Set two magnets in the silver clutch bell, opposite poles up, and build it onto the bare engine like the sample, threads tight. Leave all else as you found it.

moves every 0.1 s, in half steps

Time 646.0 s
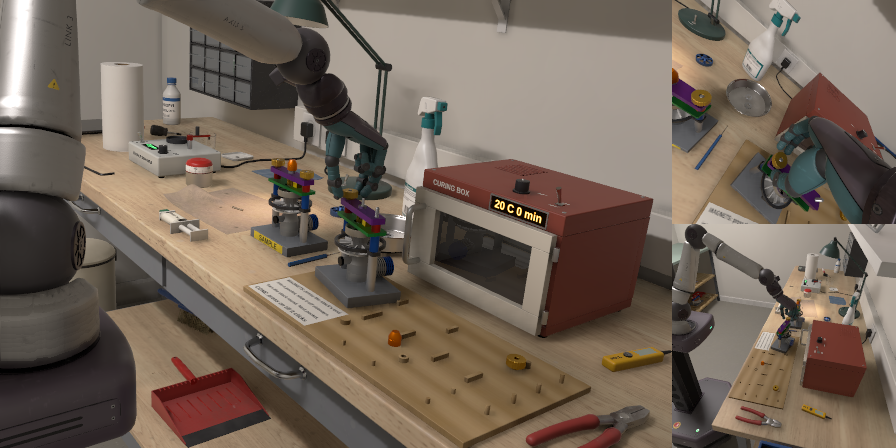C518 R512581521500600501581500558030t515524624i524569625m506569626r491540562l478540556e425495456

Rr500500502
Rr499500502
hold
Rr500500502
R498500496500498500500
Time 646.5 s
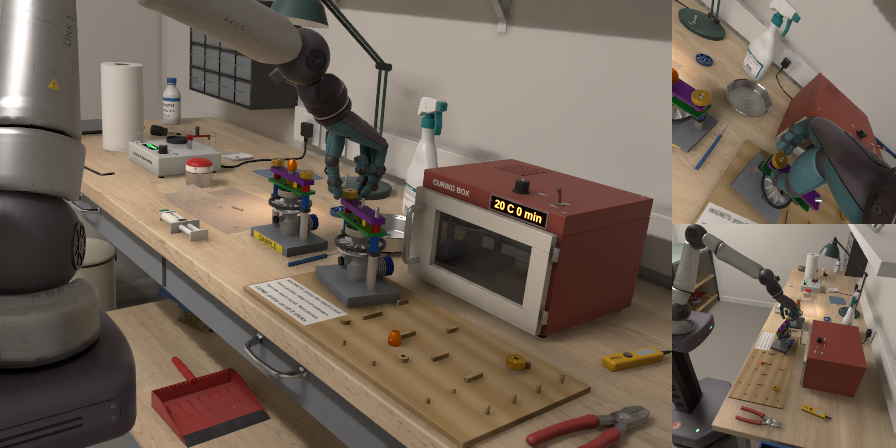C518 R512581521500600501581500558030t515524624i524569625m506569626r490540565l478539559e425495456

R500500497500490500500
R500500497500476500500
R500500497500462500500e546484469
R500498497500452500500
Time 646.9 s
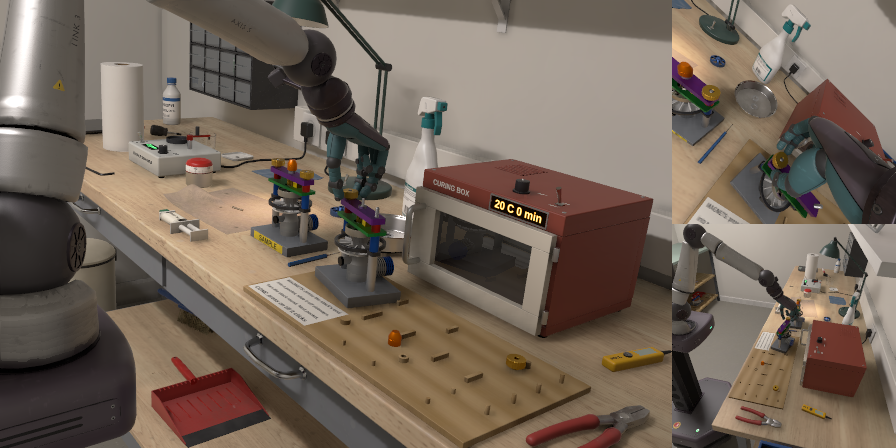C518 R512581521500600500573500569030t515524624i524569625m506569626r490540566l478539559e429493453

R500496497500450500500
R500496497500454500500t500504500i500496500m500494499
R500496497501468499500
Rt500504500i500496500m500495500
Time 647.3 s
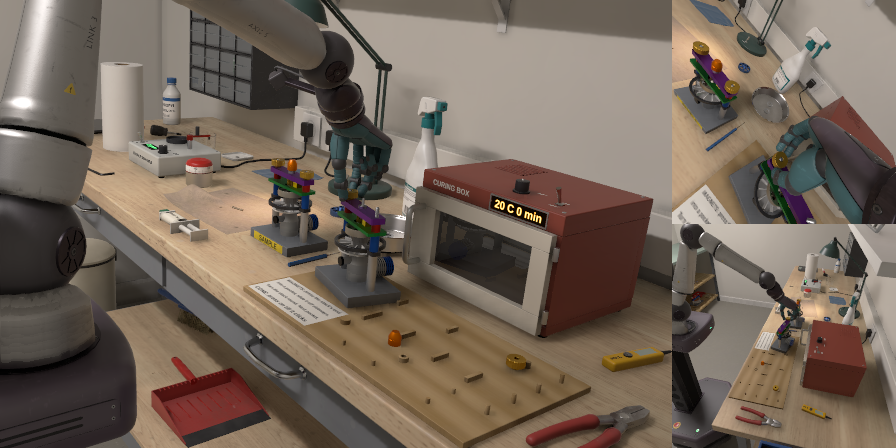C518 R512581521500600500555500583023t515527624i524565625m506564625r490540566l478539559e437491448

Rt500504500i500496500m500496500
R500498497501498501500i500496500m500496500
R500498497t500499500i500496500m501500500
Rt501508498i499497499m500496498r500500499l501501500
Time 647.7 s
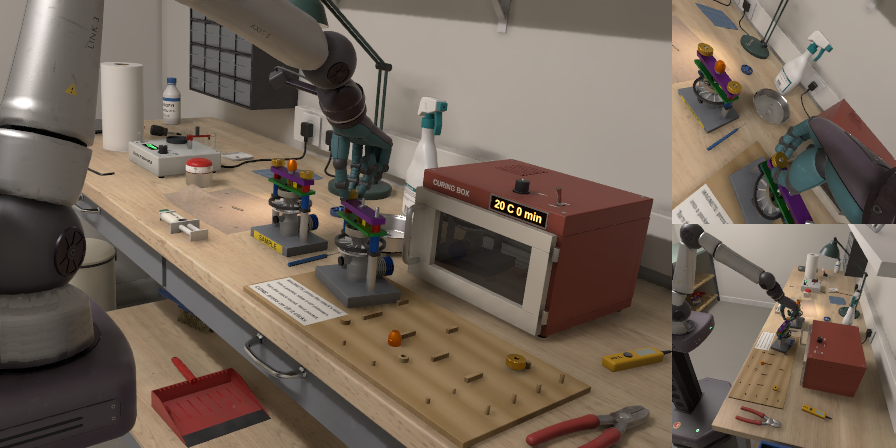C518 R512581522500600500554500584020t515528624i524563625m506563626r490540566l478539559e438491447

Rt502517495i499494498m500492497r500500497l501501498
R500498497500502500500t502521493i499492497m499490496
R500498497500508500500t502516495i499494498m500493497r500500497l501500497
R499498499500518500500t502516496i499492498m500492497r500500497
